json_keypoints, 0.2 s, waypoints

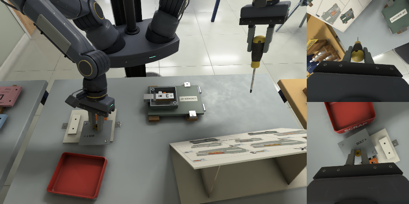R 553 -246 57, 33 -26 -91, -61 -79 0, 18. L 530 308 241, 38 6 -92, -75 -57 -34, 33. Base. Camera 870 -126 582, -56 15 -82, 28 96 -2
{"right": {"points": [512.5, -214.8, 166.2, 564.2, -230.4, 57.4, 540.9, -260.8, 57.4]}, "left": {"points": [484.8, 301.2, 351.7, 510.2, 293.2, 231.7, 550.1, 323.3, 249.9]}, "base": [0.0, 0.0, 0.000]}

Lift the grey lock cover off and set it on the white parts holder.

{"right": {"points": [513.6, -221.8, 144.2, 560.6, -244.3, 35.7, 548.3, -260.6, 35.7]}, "left": {"points": [484.4, 301.7, 351.8, 513.6, 296.4, 233.5, 546.2, 321.1, 248.5]}, "base": [0.9, -0.7, -0.001]}
